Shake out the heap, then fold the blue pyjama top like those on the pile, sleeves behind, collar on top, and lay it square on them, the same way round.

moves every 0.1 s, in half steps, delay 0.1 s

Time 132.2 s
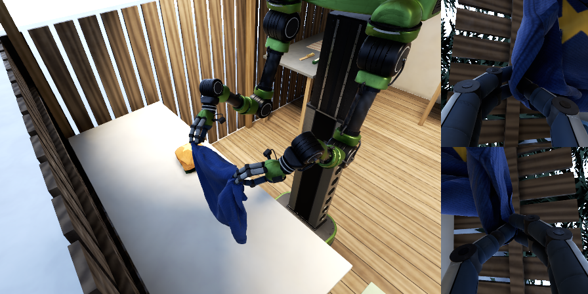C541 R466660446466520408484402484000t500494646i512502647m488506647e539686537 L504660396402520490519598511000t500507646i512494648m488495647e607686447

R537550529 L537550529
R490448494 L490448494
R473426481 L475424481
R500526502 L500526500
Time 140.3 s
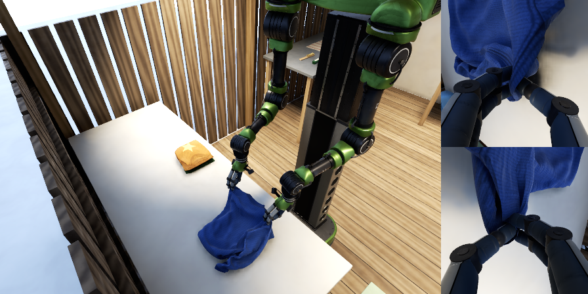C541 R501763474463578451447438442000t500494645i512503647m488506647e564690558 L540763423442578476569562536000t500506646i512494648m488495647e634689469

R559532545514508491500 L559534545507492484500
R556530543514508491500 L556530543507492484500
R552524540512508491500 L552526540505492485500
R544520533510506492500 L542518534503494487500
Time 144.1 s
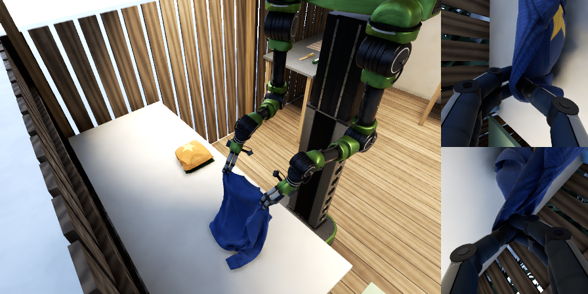C541 R494725468458572444514444418000t500495645i512502647m488506647e563690558 L532725417424559474550579534000t500506646i512494648m488495647e638689472

R464424475510468527500 L465426473496506519500
R466426475511470524500 L466426475496506519500
R466426477511470524500 L466426475496508519500
R468426476511468524500 L470428476496508517500
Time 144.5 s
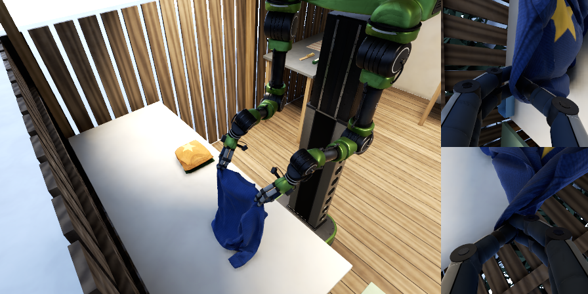C541 R488713463459570441535452419000t500495645i512502647m488506647e560690554 L526714413417551476544585531000t500506646i512494648m488495647e633689470

R471428478510468527500 L471428478496508517500
R473428479510468527500 L475428479496506517500
R476428483510470527500 L477428480496506517500
R476428485510470528500 L480428482496506517500
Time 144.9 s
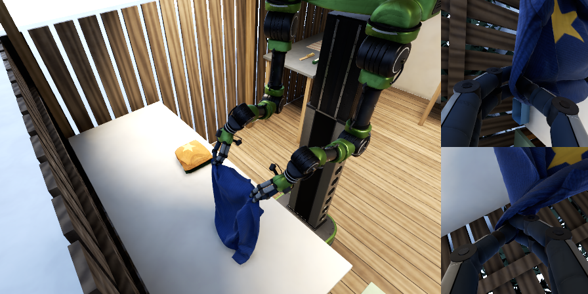C541 R484704460460568438551461424000t500495645i512502647m488506647e558690549 L521704410413544478538588528000t500506646i512494648m488495647e629690467

R479428486510470528500 L480430484496506517500
R479430486510470528500 L480430484496504517500
R481428488510470528500 L482430483498504517500
R481430488510470528500 L483430485497504515500
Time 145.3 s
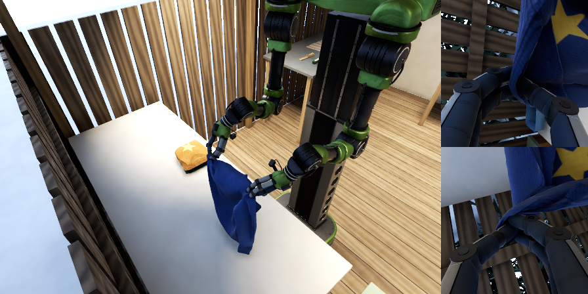C541 R480691456461565435570475433000t500495645i512502647m488506647e556689546 L517692406408534480529592524000t500506646i512494648m488495647e625690464

R481430490510470528500 L485432487497504515500
R483430489510470528500 L485432489497504515500
R486432491510470528500 L487432488496504517500
R488436492510472527500 L490436490497504515500
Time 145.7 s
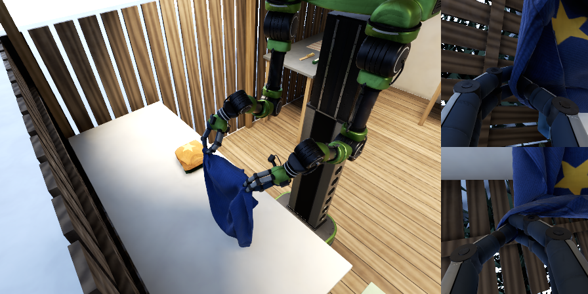C541 R477681454462564433582490444000t500495645i512502647m488506647e554689543 L514681404405527482522595523000t500506646i512494648m488495647e622689461

R489442494509476525500 L492442491497504515500
R491452496507480521500 L492452493499504513500
R494448493505484515500 L496448491
R499388467 L499388465497502507500
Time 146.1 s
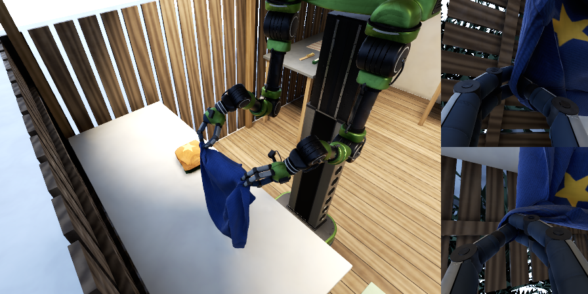C541 R475672453463562431589504455000t500495645i512502647m488506647e552688541 L512673403403519484516596521000t500506646i512494648m488495647e619689458

R502324442501494506500 L503322440
R499386467 L501388465
R492526520 L494526518500500500500
R494578540 L494580538
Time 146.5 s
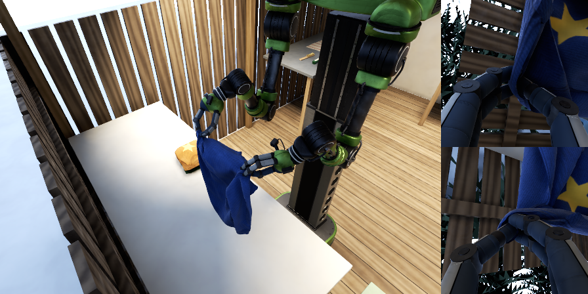C541 R474653446463562430591507459000t500495645i512502647m488506647e543684527 L512654396403517484514597520000t500506646i512494648m488495647e609686447

R506490509 L506488509
R516406478 L515404476
R505468493 L506466490
R492592530 L492592528
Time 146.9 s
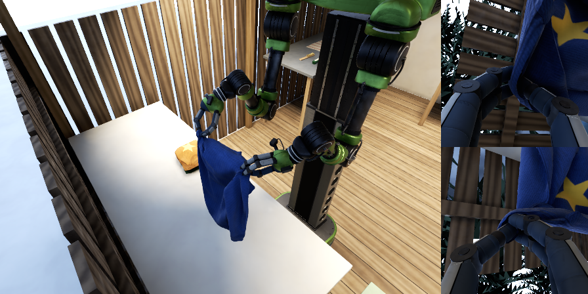C541 R475653449463561430591507459000t500495645i512502647m488506647e544685529 L512653399403517484514597520000t500506646i512494648m488495647e610687449

R493638544 L495638544
R506602538 L508598537
R515544521 L516540519
hold
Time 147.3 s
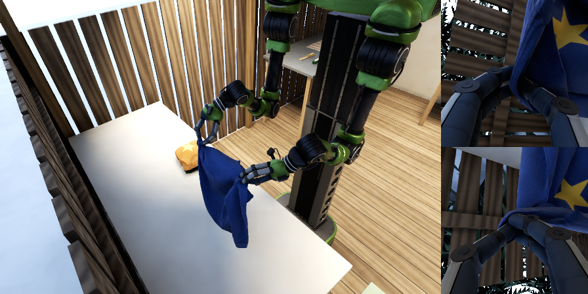C541 R474668452464561430591507459000t500495645i512502647m488506647e550688539 L511669402403517484514597520000t500506646i512494648m488495647e617689456

hold
hold
hold
hold
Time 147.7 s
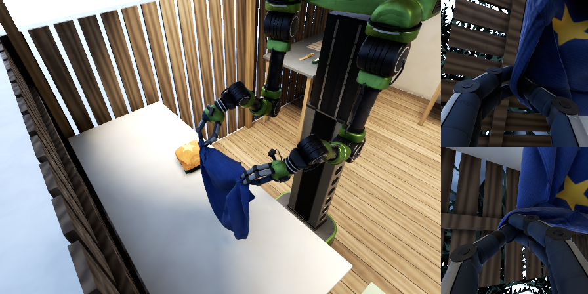C541 R474670452463561430591507459000t500495645i512502647m488506647e551688541 L512671402403518484514597520000t500506646i512494648m488495647e618689457

hold
hold
hold
hold
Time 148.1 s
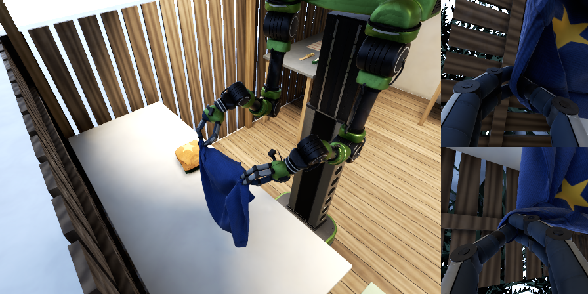C541 R475670453463561430591507459000t500495645i512502647m488506647e551688541 L512671402403518484514597520000t500506646i512494648m488495647e618689457

hold
hold
L502496502
hold
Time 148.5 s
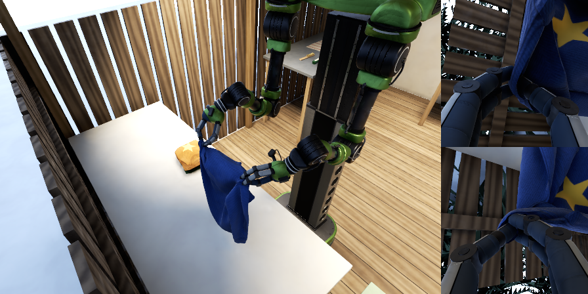C541 R474670452463561430591507459000t500495645i512502647m488506647e551688541 L512671402403518484514597520000t500506646i512494648m488495647e618689457

hold
hold
hold
hold
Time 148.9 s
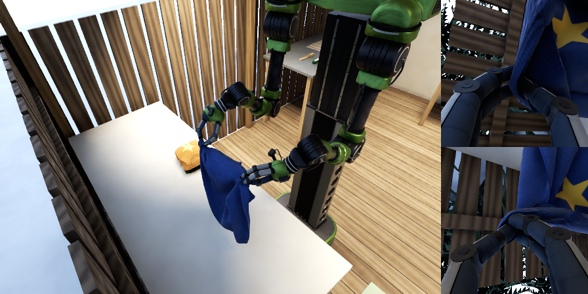C541 R475670452463561430591507459000t500495645i512502647m488506647e551688541 L512670402403518484514597520000t500506646i512494648m488495647e618689457

hold
hold
hold
hold
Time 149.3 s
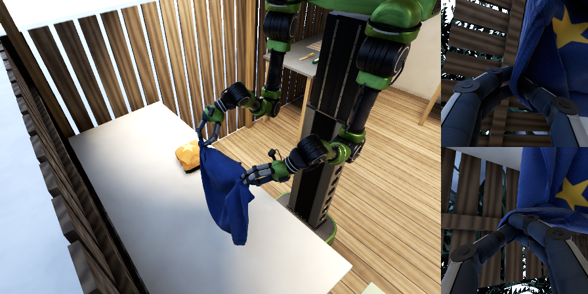C541 R474670452463561430591507459000t500495645i512502647m488506647e551688541 L512671402403518484514597520000t500506646i512494648m488495647e618689457

hold
hold
hold
hold
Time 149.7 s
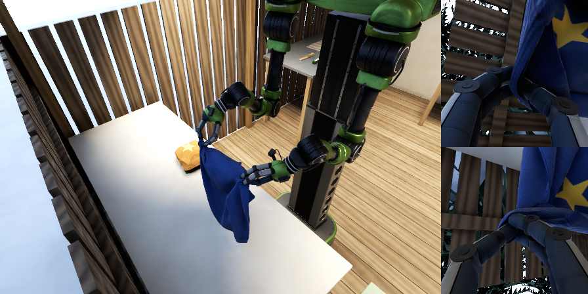C541 R474670452463561430591507459000t500495645i512502647m488506647e551688541 L512671402403518484514597520000t500506646i512494648m488495647e618689457

hold
hold
hold
hold
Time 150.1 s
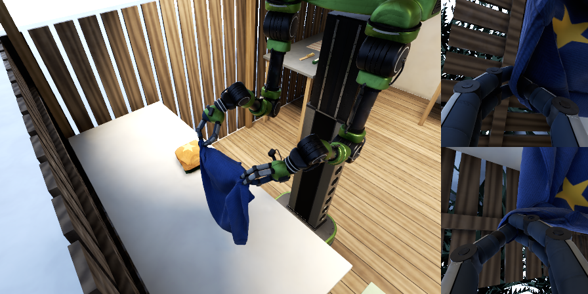C541 R474670452463561430591507459000t500495645i512502647m488506647e551688541 L512671402403518484514597520000t500506646i512494648m488495647e618689457

hold
hold
hold
hold
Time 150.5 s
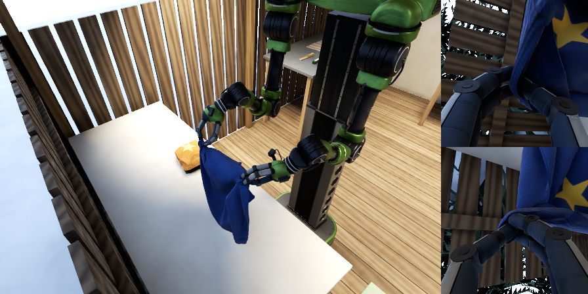C541 R474670452463561430591507459000t500495645i512502647m488506647e551688541 L512671402403518484514597520000t500506646i512494648m488495647e618689457

hold
hold
hold
hold
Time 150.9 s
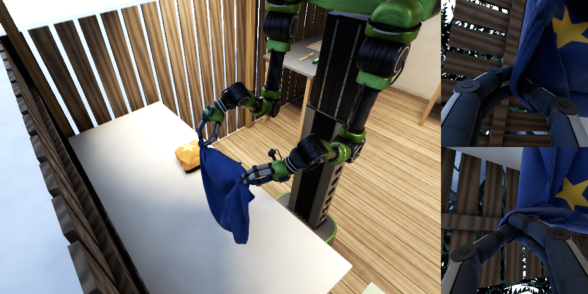C541 R474670452463561430591507459000t500495645i512502647m488506647e551688541 L512671402403518484514597520000t500506646i512494648m488495647e618689457

hold
hold
hold
hold
hold
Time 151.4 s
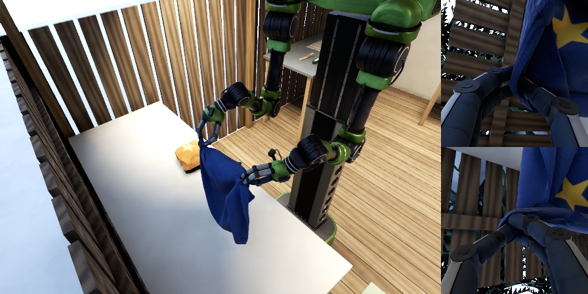C541 R474670452463561430591507459000t500495645i512502647m488506647e551688541 L512671402403518484514597520000t500506646i512494648m488495647e618689457

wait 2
R501500504497504497500 L502494502
R501502504494508491500 L500492500498498502500
R501504504489512486500 L498486500
R502506502486516481500 L498482500498496502500
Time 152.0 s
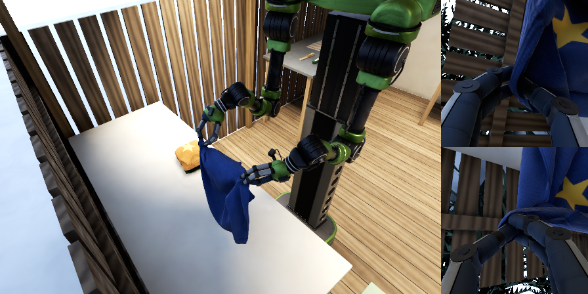C541 R474670452463561430590505457000t500495645i512502647m488506647e551688540 L512670402403517484514597520000t500506646i512494648m488495647e618689457

R502506502481522478500 L496478501497496503500
R502508502478524474500 L496478501497494505500
R503508503478526472500 L494476501497494505500
R503510503476528473500 L494476501497494505500
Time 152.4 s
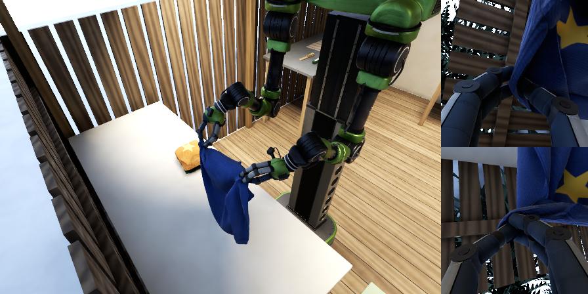C541 R474671452463559428585491449000t500495645i512502647m488506647e551688540 L511668402403516481512597519000t500506646i512494648m488495647e617689457

R503508503476528473500 L493476504497494505500
R502510502475528471500 L493476504497494505500
R502510502475528471500 L493476504
R502510500475528471500 L492476502497494505500
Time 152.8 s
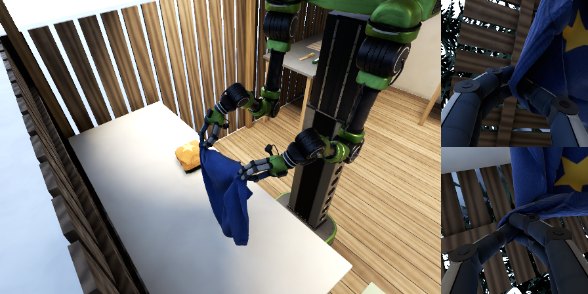C541 R475673452461555426574472439000t500495645i512503648m488506647e550688539 L510664402403513478509598518000t500506646i512494648m488495647e617689456

R502510502477528470500 L492476502
R504510501477526470500 L492476502497494505500
R504512501477526470500 L493476504497494505500
R504512501475528471500 L493478504497494505500
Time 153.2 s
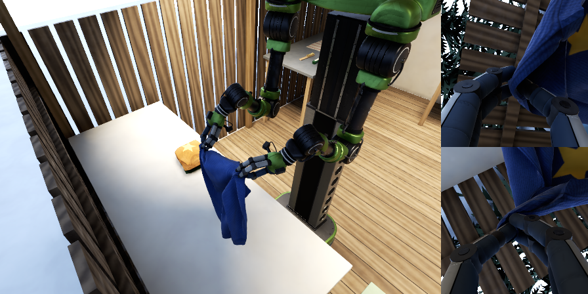C541 R475674452458552426561455435000t500495645i512503648m488506647e550688539 L508661402404511476507598517000t500506646i512494648m488495647e615688456

R504512501476528473500 L493478504497494505500
R504512501476528473500 L493478504
R504512499475526471500 L493478504497494505500
R504512499475526471500 L493478504
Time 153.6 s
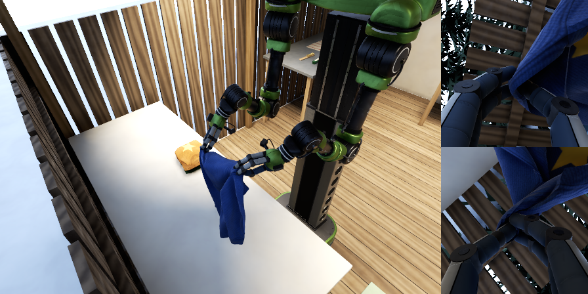C541 R475676452455549425540436434000t500495645i512503648m488506647e549688539 L507658402404509472504599516000t500506646i512494648m488495647e614688456

R505514497473524471500 L493478504497494503500
R505514497473524471500 L491476506497494503500
R507516494471522469500 L491478506497494503500
R507516494471522469500 L491478506497494503500
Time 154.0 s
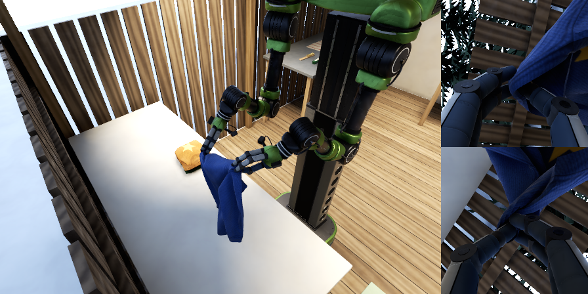C541 R475678451452545425521423440000t500495645i512503648m488506647e550688539 L505654402405507469502599515000t500506646i512494648m488495647e612688455

R509518492471522469500 L491480506497496503500
R510518490471522471500 L491478506497494503500
R511518485471522471500 L491478504497494503500
R511518485469522472500 L491478504495494503500
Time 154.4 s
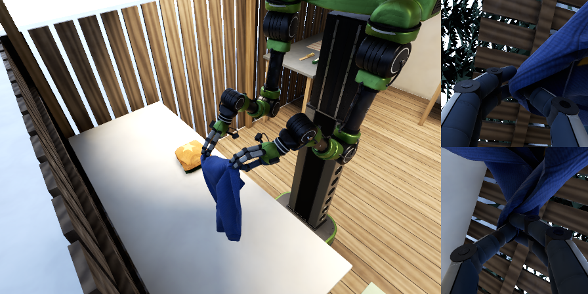C541 R476681450450542424503414450000t500495645i512503648m488506647e550688541 L504652403406505467501599513000t500506646i512494648m488495647e611688455

R513518483469522472500 L491478506
R513520483471522469500 L489480506497496503500
R514520481471522469500 L489480506497496503500
R514518481471522469500 L490480508497494503500
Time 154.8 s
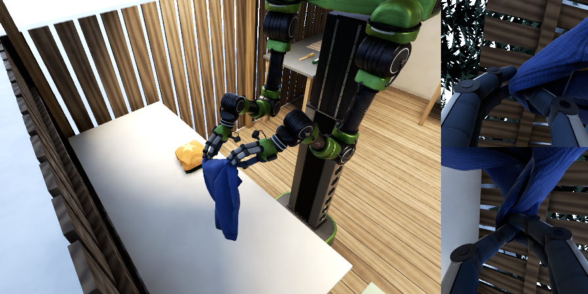C541 R478684447447538424482407467000t500495645i512503648m488506647e552689542 L502648403407503464499599511000t500506646i512494648m488495647e609687454

R516518478471522471500 L490480508495494503500
R516516478469522472500 L491480508497494503500
R516516478469522472500 L491480506495494503500
R516514478469522470500 L491482508
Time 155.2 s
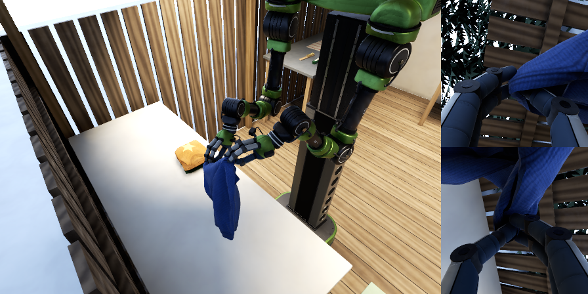C541 R480687443443535425464408484000t500495645i512503648m488506647e553689544 L500645404408501461497600509000t500506646i512494648m488495647e607687454

R516512478471522469500 L491482508497494503500
R516512478471520469500 L490482508497494503500
R516510478471520471500 L490482508497494503500
R516510478469520472500 L491482508494494501500
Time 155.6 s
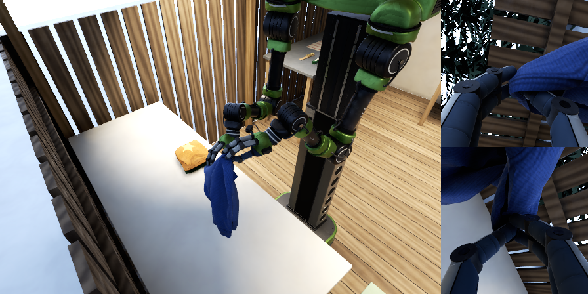C541 R481689440440532427451413502000t500495645i512503648m488506647e554689545 L498643405409499458496600507000t500506646i512494648m488495647e605686454

R516508478469520470500 L491482508494494501500
R518508478469520470500 L492482510
R517506476471520469500 L491484508496494501500
R519506473471520469500 L491484508496494501500
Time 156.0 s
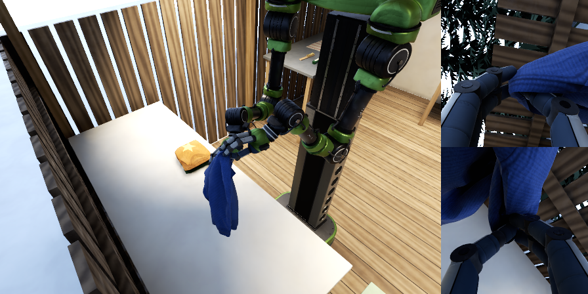C541 R484691436437530429438425523000t500495645i512503648m488506647e555689546 L496640406411497455495600504000t500506646i512494648m488495647e602686454

R518506471471520469500 L491484508494494501500
R520506471469518470500 L490484510495494503500
R522506471469518470500 L492484510495494503500
R522506471469518470500 L490484510497494503500
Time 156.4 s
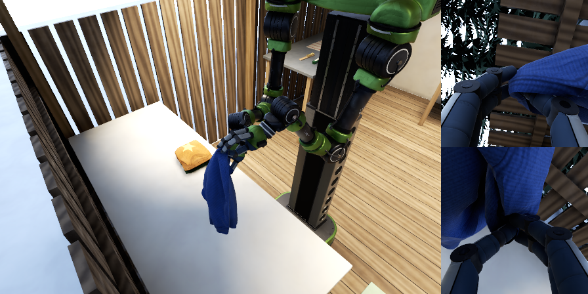C541 R486692431434530431430441541000t500495645i512503648m488506647e556689547 L495638407412496453494600501000t500506646i512494648m488495647e600685455

R522504471469520470500 L492484510496494501500
R524504468469520470500 L492484510496494501500
R524504468469520470500 L492486510496494501500
R523502466471520471500 L492486510494494501500
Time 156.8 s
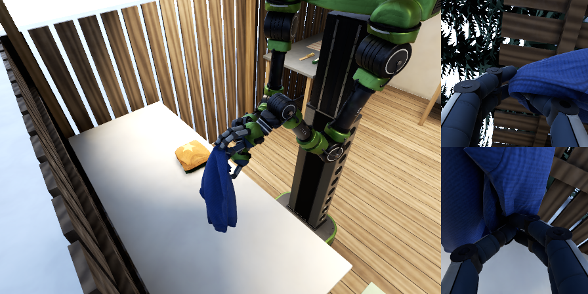C541 R489693427432530433428461557000t500495645i512503648m488506647e557689547 L493636408414494450494600499000t500506646i512494648m488495647e598685455

R524502468471518471500 L492486510
R522500471474516475500 L494486510497496503500
R519502475479514478500 L495488507497496503500
R516500480484510483500 L497490507
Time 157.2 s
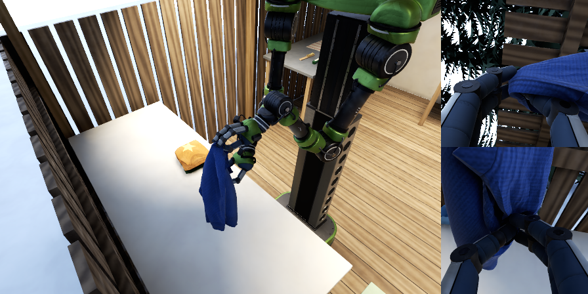C541 R493694421430531436430481568000t500495645i512503648m488506647e557689546 L491634409415492448493600497000t500506646i512494648m488495647e596684456

R510500490490506490500
hold
hold
hold
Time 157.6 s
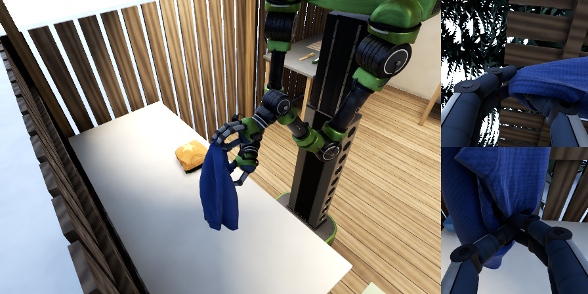C541 R494694419429531437432491573000t500495645i512503648m488506647e557689545 L491633410416491447492600496000t500507646i512494648m488495647e595684456

hold
hold
hold
hold
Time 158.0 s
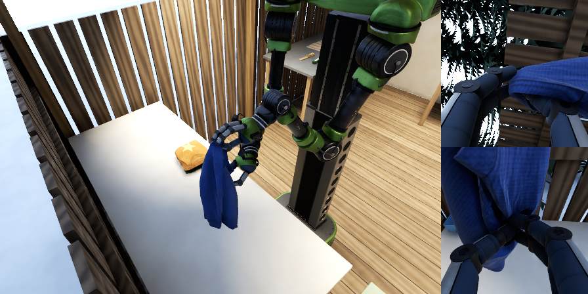C541 R494694419429531437432492573000t500495645i512503648m488506647e557689545 L491633410416491447492600496000t500507646i512494648m488495647e595684456

hold
hold
hold
hold
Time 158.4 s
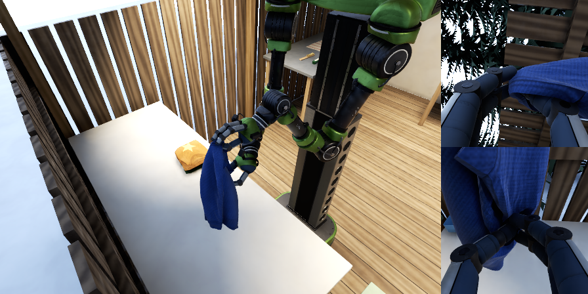C541 R494694419429531437432491573000t500495645i512503648m488506647e557689545 L491633410416491447492600496000t500507646i512494648m488495647e595684456

hold
hold
hold
hold
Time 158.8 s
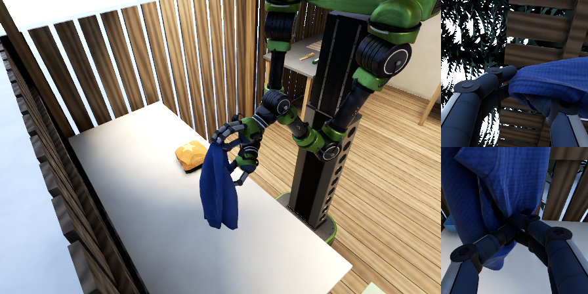C541 R494694419429531437432491573000t500495645i512503648m488506647e557689545 L491633410416491447492600496000t500507646i512494648m488495647e595684456

hold
hold
hold
R494498510503500503500 L505502497502500500500
R483498518506498509500 L508506490504500499500
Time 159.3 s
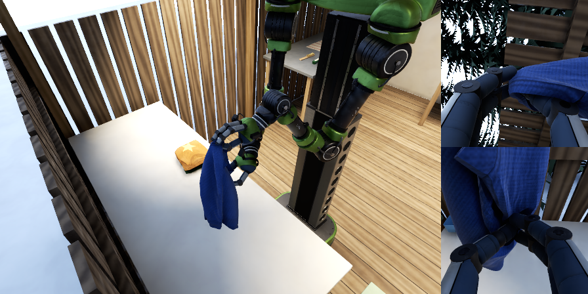C541 R494694419429531437432491573000t500495645i512503648m488506647e557689545 L491633410416491447492600496000t500507646i512494648m488495647e595684456

R468496533513494514500 L512512481506500499500
R456494544517492521500 L517516474508500500500
R446490553522488526500 L520522469510502500500
R441486558525488529500 L523528466512502499500
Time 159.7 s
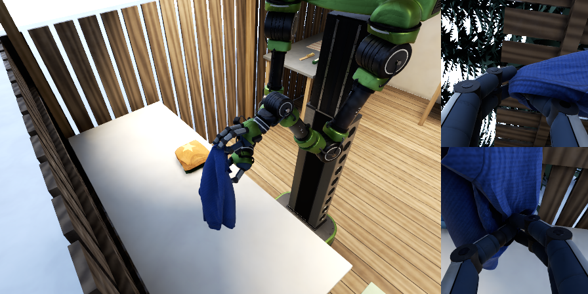C541 R489693424429530437431481570000t500495645i512503648m488506647e557689546 L492635407416493446493600499000t500506646i512494648m488495647e596684455

R441480558527488531500 L521532467514502499500
R440478556528488533500 L520534467516502499500
R446476553528486533500 L516538472516502499500
R447474548528486533500 L513540475516502499500
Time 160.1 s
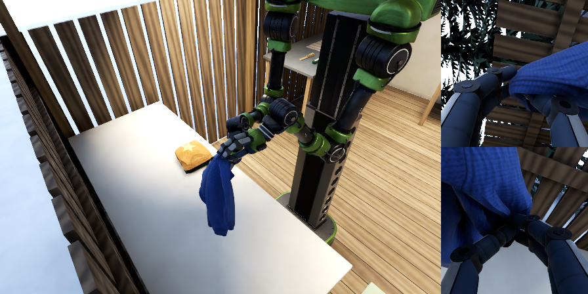C541 R480691432428527435431461560000t500495645i512503648m488506647e556689547 L495640401415498447493600507000t500506646i512494648m488495647e599685454

R452468545528488535500 L510542479516502501500
R455464540526490535500 L506544482519502504500
R457454538526492537500 L503546487522502506500
R457446536524494538500 L501552487524502507500
